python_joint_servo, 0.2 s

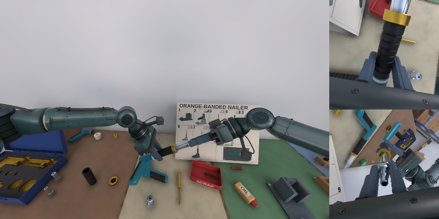R joints 77 58 -77 114 124 -50 -12, 414 -70 222, -1 84 -54, -80 31 50, 21. L joints 94 44 -100 112 104 -54 -28, 414 54 142, -1 -52 -85, -100 1 0, 29. Torso joints 333. Base. Camera 120 8 526, 86 8 -50, 9 -100 0
right.servo_j([1.346, 1.008, -1.345, 1.993, 2.163, -0.866, -0.207])
right.gripper.move(0.021)
left.servo_j([1.644, 0.769, -1.751, 1.963, 1.820, -0.935, -0.485])
left.gripper.move(0.029)
torso.move(0.333)
base.move(0.000, 0.000, 0.000)

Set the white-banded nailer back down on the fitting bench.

right.servo_j([1.435, 1.020, -1.444, 1.998, 2.212, -0.829, 0.272])
right.gripper.move(0.000)
left.servo_j([1.652, 0.770, -1.747, 1.965, 1.827, -0.944, -0.479])
left.gripper.move(0.000)
torso.move(0.331)
